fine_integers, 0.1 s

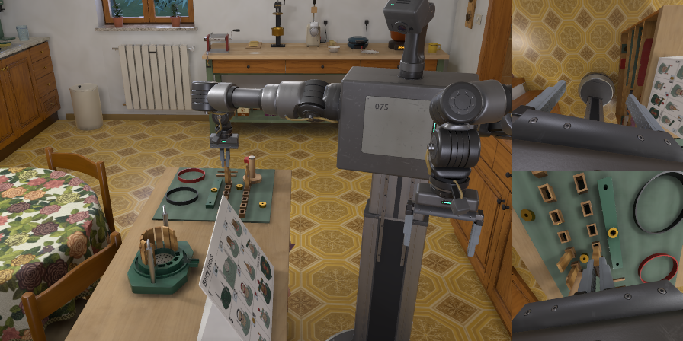R -199 -679 135, 0 0 -100, 26 -97 0, 8. L 538 107 380, 0 0 -100, 0 -100 0, 110. Base. Camera 1434 46 932, -85 -31 -42, -33 94 -2
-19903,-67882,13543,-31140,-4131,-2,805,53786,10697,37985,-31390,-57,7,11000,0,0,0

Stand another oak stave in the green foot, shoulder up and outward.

-16293,-67525,16619,-31100,-4402,-2,4,53843,10731,37953,-31396,-58,16,11000,5,1,0
